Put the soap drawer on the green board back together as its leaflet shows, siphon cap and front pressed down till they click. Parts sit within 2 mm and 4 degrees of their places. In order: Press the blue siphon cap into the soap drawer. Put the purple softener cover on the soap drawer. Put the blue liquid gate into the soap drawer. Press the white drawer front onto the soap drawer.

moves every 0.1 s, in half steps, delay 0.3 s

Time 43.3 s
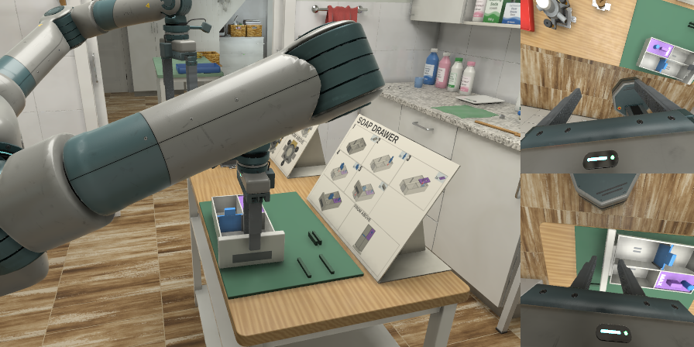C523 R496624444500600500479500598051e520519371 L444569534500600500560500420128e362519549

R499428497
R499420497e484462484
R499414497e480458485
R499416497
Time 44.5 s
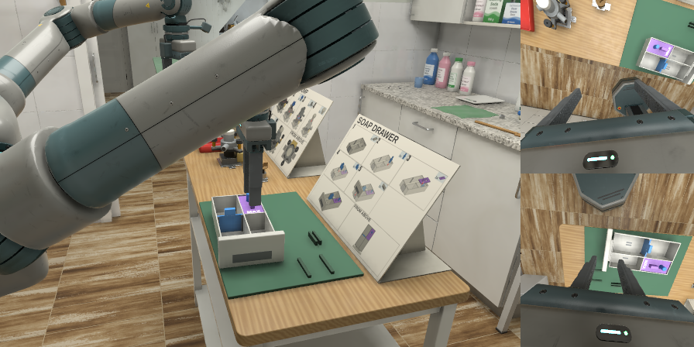C523 R496597444500600500479500598051e514506363 L444569534500600500560500420128e362519549

hold
hold
hold
hold
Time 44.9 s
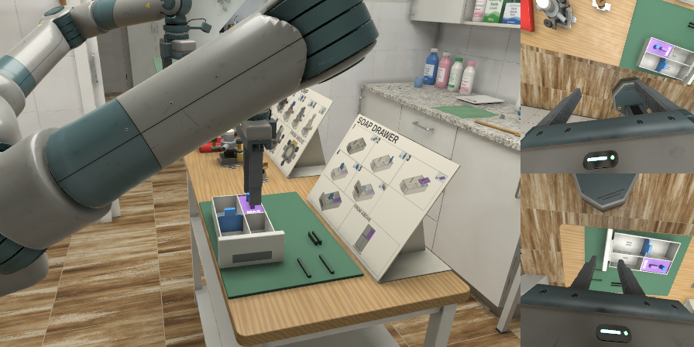C523 R496597444500600500479500598051e514506363 L444569534500600500560500420128e362519549

hold
hold
hold
hold
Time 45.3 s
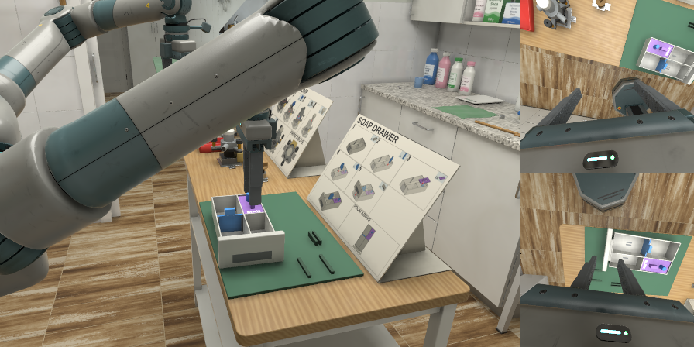C523 R496597444500600500479500598051e514506363 L444569534500600500560500420128e362519549

done
